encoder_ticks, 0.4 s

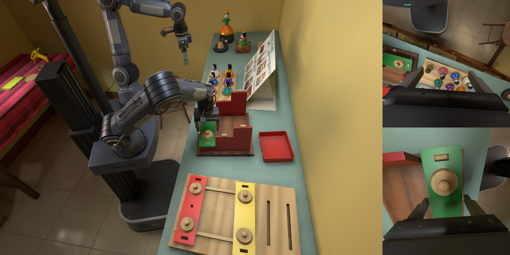R joints 5 44 28 107 -51 52 -23, 431 -98 875, 0 0 -100, -98 19 0, 86. L joints -21 4 -15 104 -19 75 11, 381 249 1081, 0 0 -100, 0 100 0, 110. Torso joints 515. Base. Camera 361 -833 1670, -1 69 -72, 99 -11 -12
2103,2545,2363,3270,1472,2642,1789,86,1811,2096,1875,3229,1828,2901,2175,110,515,0,0,2048

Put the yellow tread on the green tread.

2108,2514,2381,3264,1501,2673,1765,86,1811,2096,1875,3230,1828,2901,2175,110,515,0,0,2048
